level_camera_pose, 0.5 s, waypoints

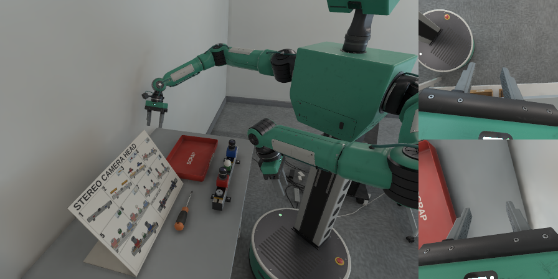R -296 609 1107, -15 90 -41, -94 1 35, 61. L 239 559 581, 38 91 -18, -42 0 -91, 45. Base. Camera 744, 0 54 84, 100 1 0
R426652527485590459406501535061 L560640395538591482458500409045 B500500500

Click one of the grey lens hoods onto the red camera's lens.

R426652527485590459406500535061 B544536589
